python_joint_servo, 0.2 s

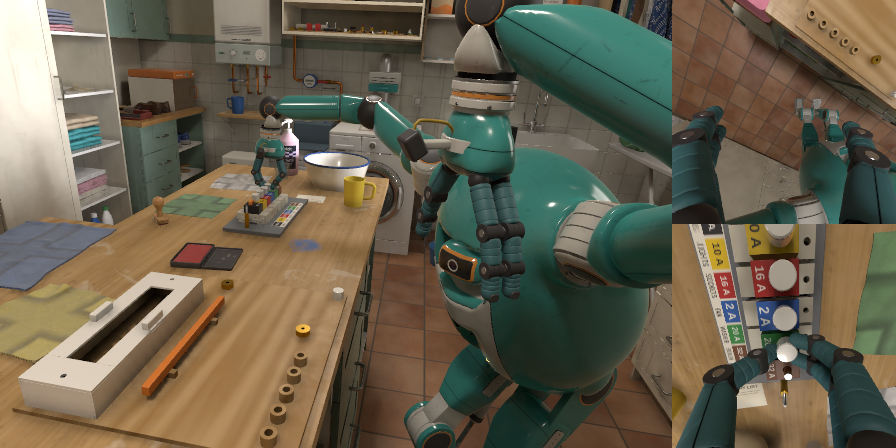R joints 91 113 -76 71 110 -85 10, 404 -666 84, 4 -1 -100, 87 -48 4, 10, tips 0 -13 144, 12 13 145, -12 13 145. L joints 147 94 -77 110 -53 115 -34, 368 297 291, 0 0 -100, 0 -100 0, 126, tips 0 75 145, 12 -74 147, -12 -74 147. Torso joints 392. Base. Camera 634 664 485, -30 -88 -36, -95 31 5
right.servo_j([1.589, 1.975, -1.323, 1.246, 1.926, -1.479, 0.179])
right.gripper.move(0.010)
right.move_thumb(0.000, -0.013, 0.144)
right.move_index(0.012, 0.013, 0.145)
right.move_middle(-0.012, 0.013, 0.145)
left.servo_j([2.562, 1.640, -1.352, 1.912, -0.925, 2.007, -0.595])
left.gripper.move(0.126)
left.move_thumb(0.000, 0.075, 0.145)
left.move_index(0.012, -0.074, 0.147)
left.move_middle(-0.012, -0.074, 0.147)
torso.move(0.392)
base.move(0.000, 0.000, 0.000)

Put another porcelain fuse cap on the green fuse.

right.servo_j([1.587, 1.967, -1.323, 1.237, 1.924, -1.487, 0.174])
right.gripper.move(0.000)
right.move_thumb(0.000, -0.009, 0.143)
right.move_index(0.012, 0.008, 0.144)
right.move_middle(-0.012, 0.009, 0.144)
left.servo_j([2.565, 1.635, -1.351, 1.909, -0.924, 2.009, -0.592])
